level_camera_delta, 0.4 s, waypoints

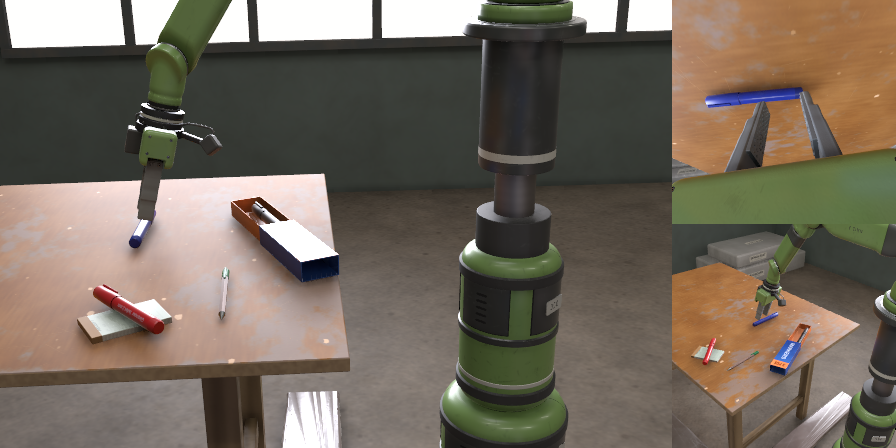R -300 412 1187, -25 97 -8, 23 -3 -97, 40. Camera 457, -1 34 94, 100 2 0

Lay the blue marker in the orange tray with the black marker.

R495504591503524501500
